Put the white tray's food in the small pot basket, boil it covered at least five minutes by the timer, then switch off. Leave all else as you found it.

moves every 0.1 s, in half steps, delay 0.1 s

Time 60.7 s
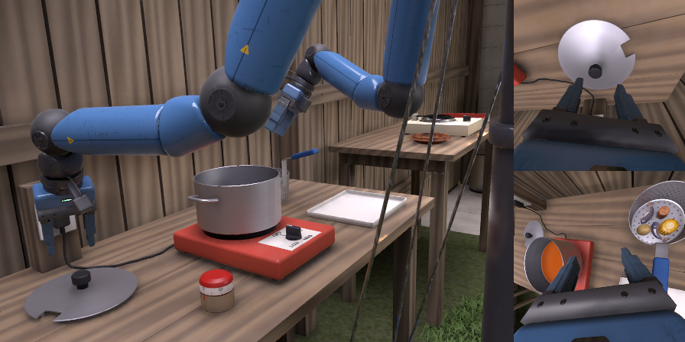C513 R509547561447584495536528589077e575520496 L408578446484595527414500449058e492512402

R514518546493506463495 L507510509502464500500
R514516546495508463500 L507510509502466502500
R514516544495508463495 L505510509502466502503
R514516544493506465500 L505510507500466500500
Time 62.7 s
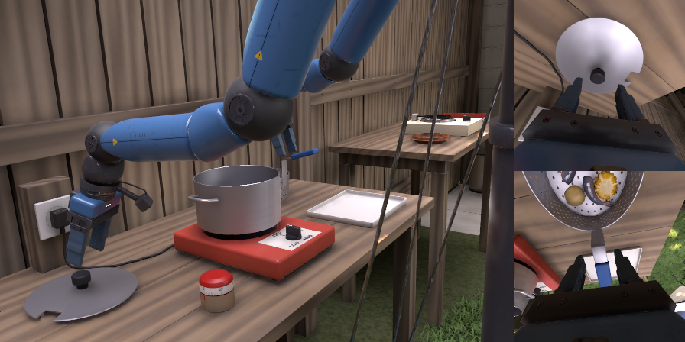C513 R520569587523596483562500579053e550500531 L412585451466594508476500403061e499514406

R518572484
R516564488
R511550492
R507532493
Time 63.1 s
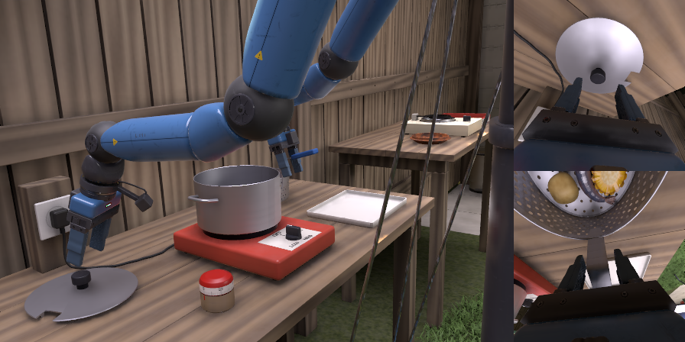C513 R524585584524595481562500579053e550499533 L412585451466594508476500403061e499514406

R505516497
hold
hold
R500500498500500500486
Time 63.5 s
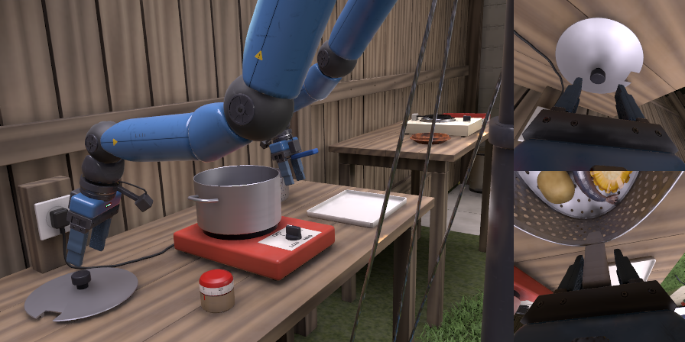C513 R525590583524595482562500579053e549498534 L412585451466594508476500403061e499514406

hold
hold
hold
hold
hold
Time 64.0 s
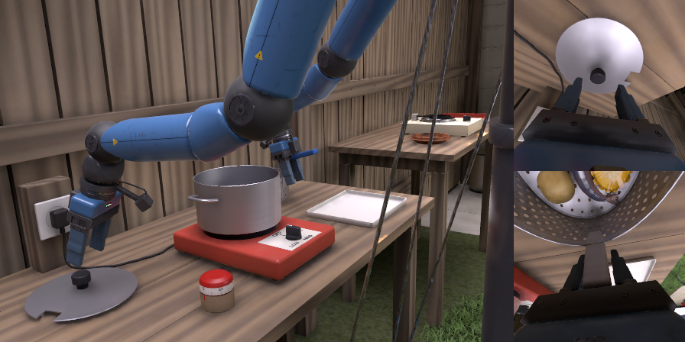C513 R525590583524595482562500579039e549499533 L412585451466594508476500403061e499514406

R500498500500500500461
hold
hold
hold
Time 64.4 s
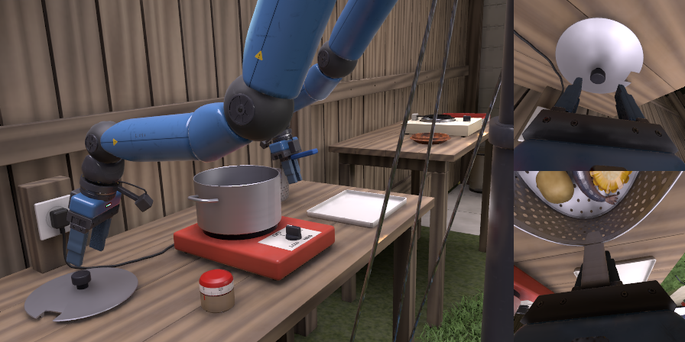C513 R525590583524595482562499579016e549499533 L412585451466594508476500403061e499514406

hold
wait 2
R502500500
R502500502
hold
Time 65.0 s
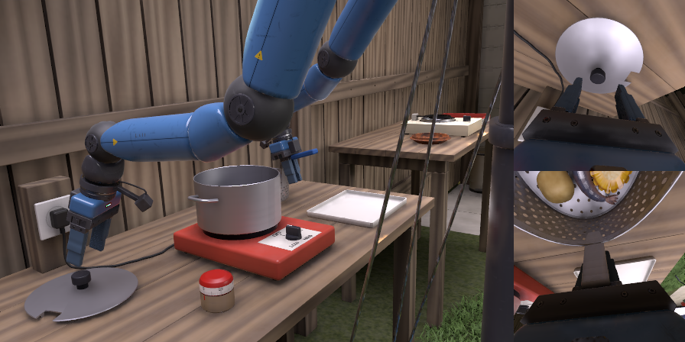C513 R525590583524595482561499579016e549498534 L412585451466594508476500403061e499514406

hold
R502480502
R500458502
R492436501502496502500
